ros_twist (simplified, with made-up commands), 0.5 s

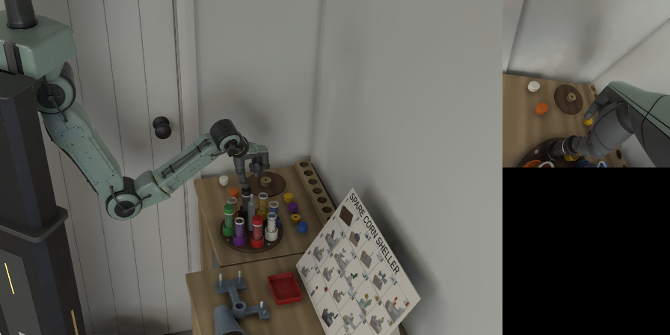R 498 -347 137, 1 -12 -99, 100 -8 2, 25, tips 21 25 150, 19 86 150, 8 52 89, -14 48 80. Base. Camera -1024 -1097 1415, 72 36 -59, 45 -89 1

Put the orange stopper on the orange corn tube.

twist: {linear: {x: 0.043, y: 0.077, z: -0.032}, angular: {x: 0.11, y: -0.05, z: -0.44}}
gripper: {position: 0.023}
thumb: {thumb_x: -0.004, thumb_y: 0.003, thumb_z: -0.001}
index: {index_x: 0.000, index_y: 0.000, index_z: 0.000}
middle: {middle_x: 0.000, middle_y: 0.000, middle_z: 0.000}
ring: {ring_x: 0.000, ring_y: 0.000, ring_z: 0.000}
cmd_vel: {linear: {x: 0.000, y: 0.000}, angular: {z: 0.000}}
